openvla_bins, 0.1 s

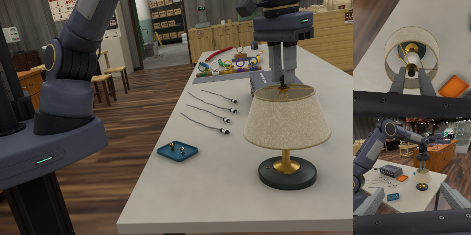R -380 -127 398, 90 -12 42, 44 18 -88, 110. L 215 -83 601, 15 93 33, -42 -24 87, 24. Camera 1141, -15 -93 -33

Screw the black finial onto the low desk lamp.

128 128 128 128 128 128 255 128 128 128 122 88 114 56
